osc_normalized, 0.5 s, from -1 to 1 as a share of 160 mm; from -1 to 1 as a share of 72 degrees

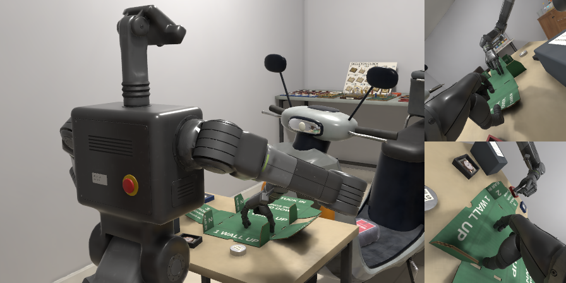R 452 -63 799, 21 1 -98, -1 100 1, 75, tips 16 3 124, 24 93 126, 6 92 125, -10 40 66, -21 40 59. L 465 206 821, 0 -49 -87, -1 87 -49, 17, tips 17 -25 106, 17 -70 108, 6 -43 74, -10 -40 66, -22 -39 60. Base. Camera -787 -795 1407, 79 58 -22, 58 -81 -4

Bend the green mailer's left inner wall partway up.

[-0.006, 0.002, -0.031, 0.000, 0.000, 0.000, -0.56, 0.000, 0.000, 0.000, 0.000, 0.000, 0.000, 0.000, 0.000, 0.000, 0.000, 0.000, 0.000, 0.000, 0.000, 0.000, -0.005, -0.064, -0.158, -0.037, -0.004, 0.000, 0.65, 0.000, 0.000, 0.000, 0.000, 0.000, 0.000, 0.000, 0.000, 0.000, 0.000, 0.000, 0.000, 0.000, 0.000, 0.000, 0.000, 0.000, 0.000]
